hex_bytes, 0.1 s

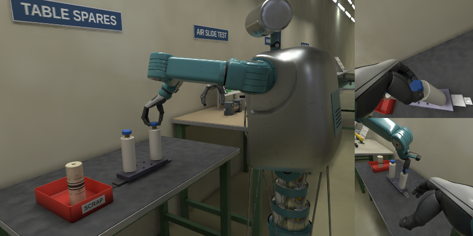R 169 182 1307, -9 91 -41, -97 1 24, 72, tips 15 3 124, 21 90 126, 4 90 125. L -121 256 1234, 0 100 0, 100 0 -7, 30, tips 16 -24 124, 21 -70 125, 4 -70 125. Camera 472, -1 19 98, 100 5 0

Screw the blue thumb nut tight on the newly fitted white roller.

8007FF8008008008003EA80080080080080080080080080080080B8017FB7F8AABD5D800800800800800800800800800
